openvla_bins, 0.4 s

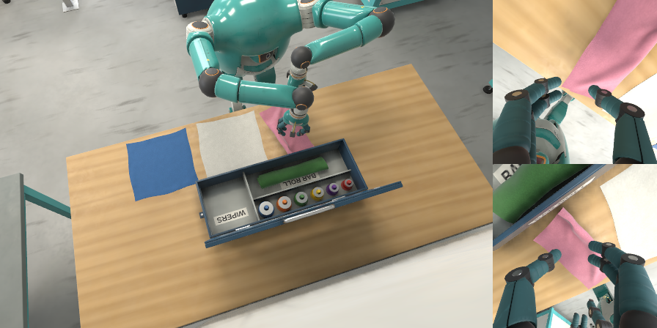R 175 -124 1210, -1 36 93, -98 -19 6, 40, tips 0 -29 146, 12 28 146, -12 28 147. L 191 -275 1275, 2 36 93, -60 75 -28, 40, tips 0 29 146, 12 -28 147, -12 -28 147. Base. Camera 1180, -2 -39 -92

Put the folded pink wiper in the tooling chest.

113 124 132 132 145 165 82 128 128 128 128 128 128 128 128 128 134 134 127 129 105 82 82 128 128 128 128 128 128 128 128 128 128 128 128
